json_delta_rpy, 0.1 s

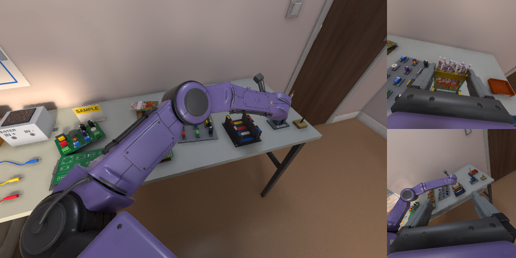R 385 -206 445, 65 68 -35, 61 -74 -30, 94. L 746 227 181, 57 73 -39, 79 -62 0, 74. Base. Head 35 46. Camera 116 46 609, 57 40 -72, 57 -82 0

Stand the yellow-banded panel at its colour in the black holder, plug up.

{"left": {"position": {"x": -0.3, "y": -1.1, "z": -3.0}, "rotation": {"roll": -0.4, "pitch": -0.3, "yaw": -0.5}, "grip": 0.73}}
